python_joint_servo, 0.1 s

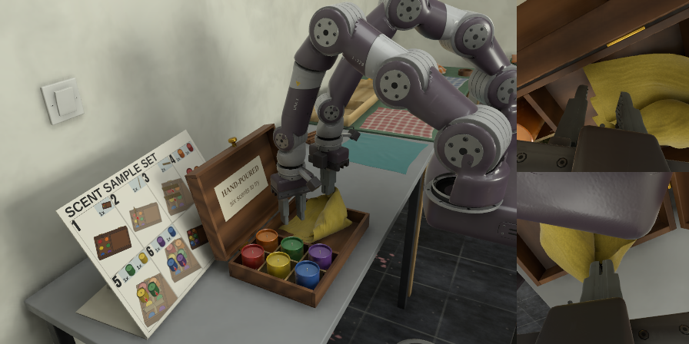R joints -33 38 16 98 0 28 -43, 400 36 89, 0 0 -100, 97 -24 0, 2. L joints -6 53 -6 114 0 18 -30, 448 147 51, 0 0 -100, -58 -81 0, 35. Torso joints 722. Base. Camera -6 961 650, 50 -74 -45, -84 -53 -6
right.servo_j([-0.584, 0.663, 0.275, 1.712, 0.005, 0.488, -0.753])
right.gripper.move(0.002)
left.servo_j([-0.108, 0.933, -0.104, 1.987, 0.002, 0.321, -0.515])
left.gripper.move(0.035)
torso.move(0.722)
base.move(0.000, 0.000, 0.000)

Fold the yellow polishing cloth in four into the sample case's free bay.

right.servo_j([-0.584, 0.663, 0.275, 1.712, 0.006, 0.488, -0.753])
right.gripper.move(0.000)
left.servo_j([-0.113, 0.945, -0.101, 1.967, 0.003, 0.327, -0.353])
